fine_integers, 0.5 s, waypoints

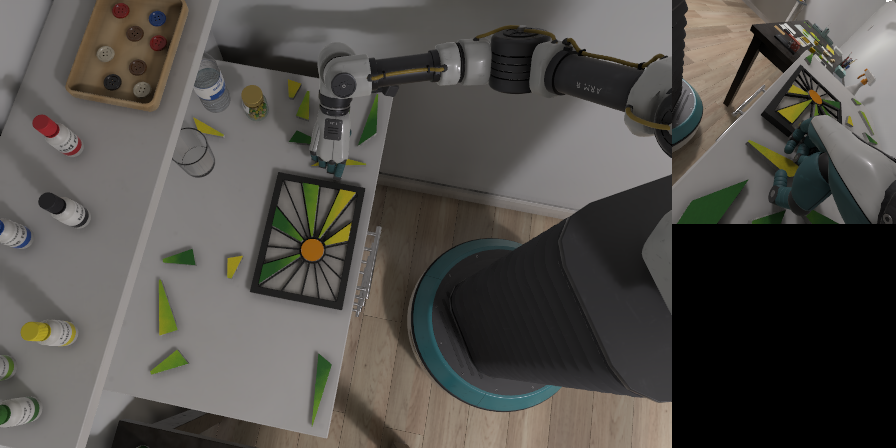R 398 -451 6, 2 5 -100, 44 90 5, 13, tips 17 27 106, 18 67 107, 7 44 74, -10 40 66, -21 39 60. Base. Camera 529 -74 1038, -8 -23 -97, -94 33 -1
39764,-45065,617,7054,30509,782,1321,1738,2702,10613,1767,6654,10747,661,4391,7409,-975,3987,6617,-2101,3893,5980,0,0,0

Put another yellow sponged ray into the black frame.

39793,-45052,13,7035,30522,815,913,1738,3202,10612,1767,6155,10747,662,4393,7421,-980,3978,6612,-2075,3897,5984,1,-6,-1
